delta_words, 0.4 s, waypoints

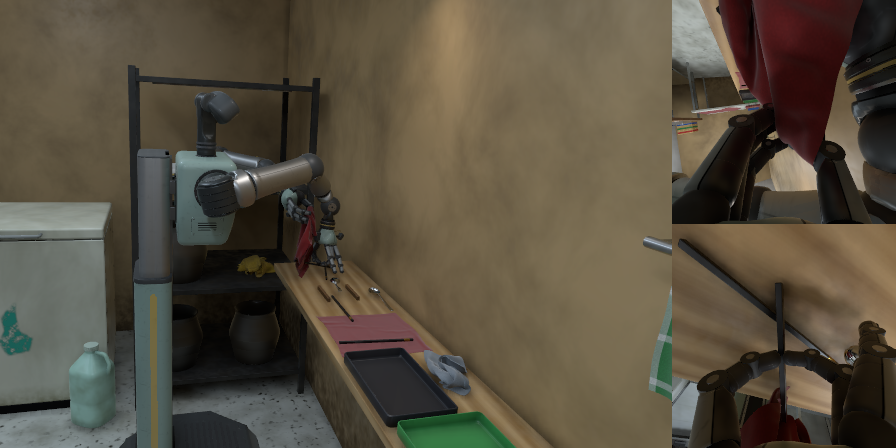R -18 663 2116, -10 99 -11, 76 0 -65, 1, tips 0 -13 129, 23 87 141, 0 6 130, -23 90 139. L -77 461 2061, 57 45 -69, 82 -23 52, 0, tips 0 4 144, 23 3 145, 0 -11 150, -23 1 145. Base. Camera 691, 1 23 97, 100 -6 0

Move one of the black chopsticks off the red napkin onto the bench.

R right 2 up 3 near 1 close 1t500505498i500497501m500494497r500500500 L up 2t500492496i500500500m500514495r500500500 B500500500
